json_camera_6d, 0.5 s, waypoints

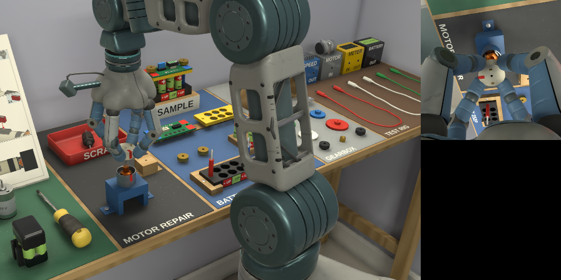R -155 13 994, -5 87 50, 28 -46 84, 29, tips 0 -23 156, 24 0 157, 0 25 157, -23 0 157. Base. Camera 639, 5 -87 -49
{"arm": {"position": [-0.155, 0.013, 0.994], "rotation": [-0.958, -0.183, 0.219, 0.281, -0.463, 0.840], "gripper": 0.029, "thumb": [0.000, -0.023, 0.156], "index": [0.024, 0.000, 0.157], "middle": [0.000, 0.025, 0.157], "ring": [-0.023, 0.000, 0.157]}, "base": [0.000, 0.000, 0.000]}

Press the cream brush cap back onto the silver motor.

{"arm": {"position": [-0.155, 0.020, 0.998], "rotation": [-0.959, -0.181, 0.217, 0.279, -0.469, 0.838], "gripper": 0.014, "thumb": [0.000, 0.008, 0.137], "index": [-0.021, 0.000, 0.121], "middle": [0.000, -0.021, 0.121], "ring": [0.022, 0.000, 0.121]}, "base": [0.000, 0.000, 0.000]}
